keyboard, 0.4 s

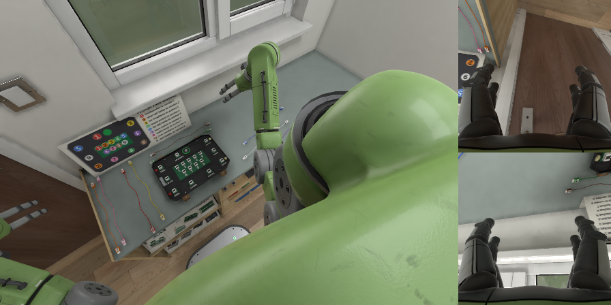R 44 548 604, -22 87 44, -89 0 -45, 126, tips 18 -74 147, 18 74 147, -18 74 147, -18 -74 147. L -656 598 82, -36 87 34, -69 0 -73, 126, tips 18 74 147, 18 -74 147, -18 -74 147, -18 74 147. Base. Camera 780, 0 87 49, 100 0 0

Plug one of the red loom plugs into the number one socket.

R> f34 w1 L> f35
